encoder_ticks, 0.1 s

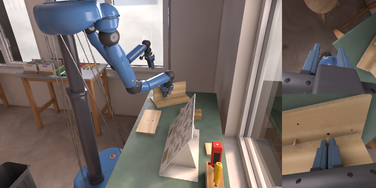R joints -10 14 80 22 -86 -69, 534 -50 867, 7 39 -92, -98 18 0, 6. L joints 5 22 96 0 -106 -3, 593 262 1003, 20 2 -98, 3 -100 -1, 39. Torso joints 765. Base. Camera -265 -1304 1648, 38 81 -46, 89 -45 -6
1931,2212,2956,2294,1069,1263,6,2106,2299,3137,2047,843,2010,39,765,0,0,2048

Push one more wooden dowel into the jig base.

1929,2212,2952,2294,1074,1263,0,2106,2299,3137,2047,843,2010,39,765,0,0,2048
